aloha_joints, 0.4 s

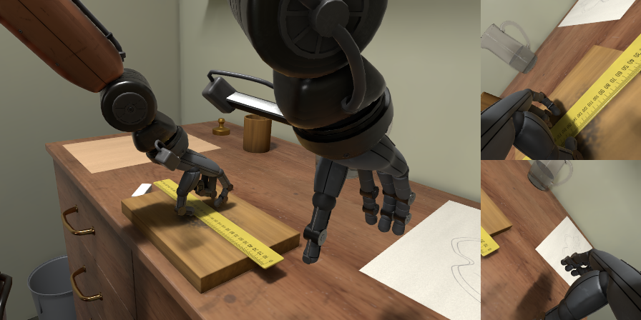R joints 45 22 22 106 -10 15 -32, 495 -379 949, 0 0 -100, 100 10 0, 81, tips 12 -11 103, 18 90 104, 3 90 105, -11 90 102. L joints -69 72 -47 102 33 5 21, 491 -107 848, 1 -5 -100, -100 -9 0, 25, tips 13 -13 91, 14 -64 92, 6 -37 53, -8 -37 47. Torso joints 81. Camera 258 -552 1112, 53 78 -33, 84 -55 4
[-1.207, 1.252, -0.819, 1.786, 0.577, 0.086, 0.369, 0.31, 0.013, -0.013, 0.091, 0.014, -0.064, 0.092, 0.006, -0.037, 0.053, -0.008, -0.037, 0.047, 0.793, 0.380, 0.377, 1.844, -0.176, 0.254, -0.552, 1.00, 0.012, -0.011, 0.103, 0.018, 0.090, 0.104, 0.003, 0.090, 0.105, -0.011, 0.090, 0.102, 0.081]

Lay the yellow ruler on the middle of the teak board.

[-1.253, 1.121, -0.887, 1.861, 0.533, 0.139, 0.333, 0.38, 0.013, -0.009, 0.091, 0.013, -0.069, 0.092, 0.006, -0.036, 0.062, -0.008, -0.034, 0.055, 0.791, 0.379, 0.375, 1.846, -0.177, 0.253, -0.550, 1.00, 0.012, -0.011, 0.103, 0.018, 0.090, 0.104, 0.003, 0.090, 0.105, -0.011, 0.090, 0.102, 0.081]
